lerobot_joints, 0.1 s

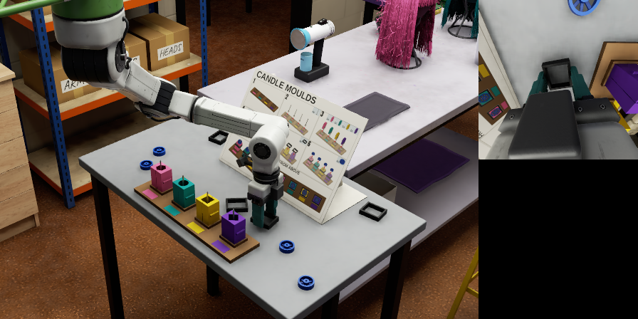R joints -38 51 102 98 -50 -86 14, 680 -164 883, 0 0 -100, -98 -20 0, 48. Torso joints 591. Base. Camera -291 -1131 1944, 57 62 -54, 74 -67 0
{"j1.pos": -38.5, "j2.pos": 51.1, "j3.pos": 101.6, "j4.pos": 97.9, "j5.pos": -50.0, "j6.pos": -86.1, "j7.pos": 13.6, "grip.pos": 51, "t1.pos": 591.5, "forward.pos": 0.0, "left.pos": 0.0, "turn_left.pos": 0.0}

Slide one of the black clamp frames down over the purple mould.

{"j1.pos": -39.2, "j2.pos": 53.1, "j3.pos": 100.5, "j4.pos": 104.8, "j5.pos": -52.0, "j6.pos": -90.7, "j7.pos": 11.3, "grip.pos": 40, "t1.pos": 591.6, "forward.pos": 0.2, "left.pos": 0.0, "turn_left.pos": 0.0}
